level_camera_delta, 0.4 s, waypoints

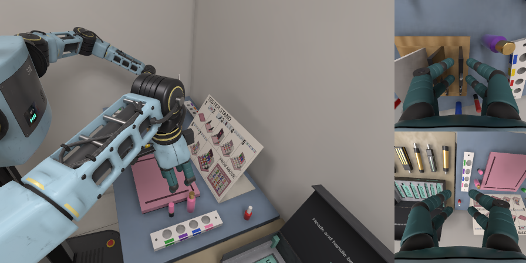R -22 392 329, 13 99 7, -46 0 89, 29, tips 19 -23 131, 19 23 131, -19 23 131, -19 -23 131. L -211 661 1017, 0 100 0, -100 0 -8, 21, tips 19 18 131, 19 -19 131, -19 -19 131, -19 18 131. Base. Camera 767, 4 61 79, 100 -7 0

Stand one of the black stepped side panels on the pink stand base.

R500501501500500500499t500500500i500500500m500500500r500500500 L499509501500500500485t500493500i500509500m500509500r500493500
